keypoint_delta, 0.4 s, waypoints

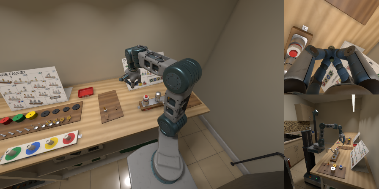R -71 480 554, -10 97 23, -4 -23 97, 3, tips 0 -10 156, 11 0 156, 0 12 157, -11 0 157. Base. Head -16 47. Camera 683, 0 73 68, 100 0 0

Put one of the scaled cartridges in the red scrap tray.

R387514501464489522480492511t500521486i468500476m500464472r536500472 E501500
